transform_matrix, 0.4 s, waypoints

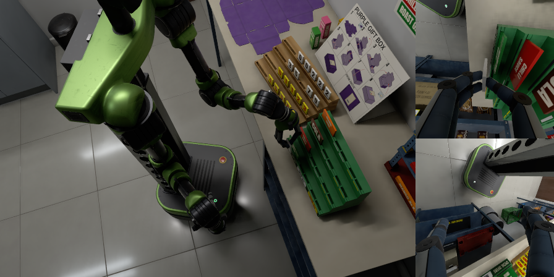R 279 -346 925, -17 46 -87, -52 71 48, 126, tips 0 -75 146, 12 74 147, -12 74 147. L 529 -49 1007, 15 -31 -94, 90 44 0, 1, tips 0 8 145, 12 -10 146, -12 -9 147. Base. Camera 497 -622 2210, -22 41 -89, 97 19 -15
right matrix: -0.840 -0.516 -0.170 0.279 -0.530 0.710 0.464 -0.346 -0.119 0.480 -0.869 0.925; gripper: 0.126; thumb: 0.000 -0.075 0.146; index: 0.012 0.074 0.147; middle: -0.012 0.074 0.147
left matrix: -0.415 0.897 0.152 0.529 0.843 0.442 -0.307 -0.049 -0.342 0.000 -0.940 1.007; gripper: 0.001; thumb: 0.000 0.008 0.145; index: 0.012 -0.010 0.146; middle: -0.012 -0.009 0.147
base: 0.000 0.000 0.000

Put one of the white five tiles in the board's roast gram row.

right matrix: -0.840 -0.516 -0.170 0.279 -0.530 0.710 0.464 -0.347 -0.119 0.479 -0.870 0.924
left matrix: -0.394 0.910 0.130 0.595 0.846 0.414 -0.337 -0.129 -0.360 -0.023 -0.933 0.983; gripper: 0.000; thumb: 0.000 -0.004 0.138; index: 0.012 0.000 0.142; middle: -0.012 0.003 0.142
